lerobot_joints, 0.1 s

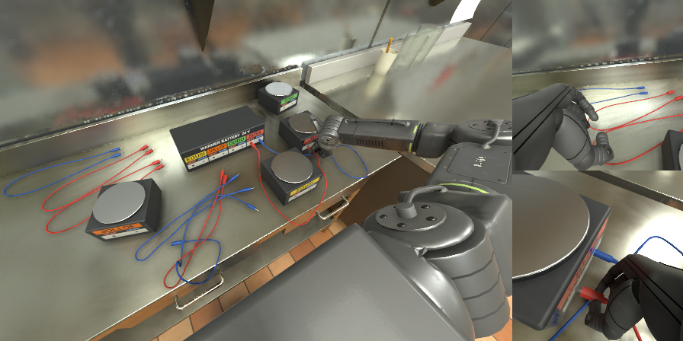R joints 41 85 -65 103 53 -61 135, 453 -494 20, 39 30 -87, -5 -94 -35, 2, tips 14 28 90, 15 48 91, 5 38 53, -9 36 47, -19 35 43. L joints 112 80 -116 103 85 -37 57, 562 360 208, 20 -51 -84, -94 -34 -2, 10, tips 15 -24 90, 14 -55 92, 5 -36 62, -8 -34 55, -18 -33 50. Torso joints 789. Base. Head -30 51. Camera 118 -39 553, 54 -32 -78, -51 -86 0
{"right_j1.pos": 40.7, "right_j2.pos": 85.2, "right_j3.pos": -64.5, "right_j4.pos": 103.2, "right_j5.pos": 53.1, "right_j6.pos": -60.6, "right_j7.pos": 135.2, "right_grip.pos": 2, "right_thumb_x.pos": 13.8, "right_thumb_y.pos": 28.4, "right_thumb_z.pos": 89.8, "right_index_x.pos": 15.4, "right_index_y.pos": 47.7, "right_index_z.pos": 91.3, "right_middle_x.pos": 5.3, "right_middle_y.pos": 37.6, "right_middle_z.pos": 52.5, "right_ring_x.pos": -8.7, "right_ring_y.pos": 36.0, "right_ring_z.pos": 46.9, "right_little_x.pos": -18.5, "right_little_y.pos": 35.4, "right_little_z.pos": 42.6, "left_j1.pos": 112.4, "left_j2.pos": 79.8, "left_j3.pos": -115.5, "left_j4.pos": 102.7, "left_j5.pos": 84.9, "left_j6.pos": -37.2, "left_j7.pos": 56.8, "left_grip.pos": 12, "left_thumb_x.pos": 14.6, "left_thumb_y.pos": -23.6, "left_thumb_z.pos": 90.1, "left_index_x.pos": 14.4, "left_index_y.pos": -55.4, "left_index_z.pos": 91.5, "left_middle_x.pos": 5.3, "left_middle_y.pos": -36.3, "left_middle_z.pos": 62.4, "left_ring_x.pos": -8.5, "left_ring_y.pos": -34.3, "left_ring_z.pos": 55.0, "left_little_x.pos": -18.2, "left_little_y.pos": -32.9, "left_little_z.pos": 49.7, "t1.pos": 789.1, "forward.pos": 0.0, "left.pos": 0.0, "turn_left.pos": 0.0, "pan.pos": -30.4, "tilt.pos": 51.2}

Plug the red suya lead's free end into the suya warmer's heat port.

{"right_j1.pos": 40.9, "right_j2.pos": 84.6, "right_j3.pos": -64.3, "right_j4.pos": 102.6, "right_j5.pos": 53.1, "right_j6.pos": -60.9, "right_j7.pos": 134.8, "right_grip.pos": 0, "right_thumb_x.pos": 15.9, "right_thumb_y.pos": 39.9, "right_thumb_z.pos": 84.0, "right_index_x.pos": 18.1, "right_index_y.pos": 35.8, "right_index_z.pos": 84.4, "right_middle_x.pos": 5.3, "right_middle_y.pos": 37.6, "right_middle_z.pos": 52.5, "right_ring_x.pos": -9.0, "right_ring_y.pos": 35.4, "right_ring_z.pos": 46.7, "right_little_x.pos": -18.2, "right_little_y.pos": 35.4, "right_little_z.pos": 42.6, "left_j1.pos": 112.3, "left_j2.pos": 79.6, "left_j3.pos": -115.6, "left_j4.pos": 102.5, "left_j5.pos": 85.0, "left_j6.pos": -37.1, "left_j7.pos": 56.8, "left_grip.pos": 12, "left_thumb_x.pos": 14.7, "left_thumb_y.pos": -23.6, "left_thumb_z.pos": 90.1, "left_index_x.pos": 14.3, "left_index_y.pos": -55.1, "left_index_z.pos": 91.5, "left_middle_x.pos": 5.3, "left_middle_y.pos": -36.4, "left_middle_z.pos": 62.5, "left_ring_x.pos": -8.5, "left_ring_y.pos": -34.4, "left_ring_z.pos": 54.8, "left_little_x.pos": -17.6, "left_little_y.pos": -32.7, "left_little_z.pos": 49.7, "t1.pos": 789.2, "forward.pos": 0.0, "left.pos": -0.1, "turn_left.pos": 0.0, "pan.pos": -30.4, "tilt.pos": 51.2}
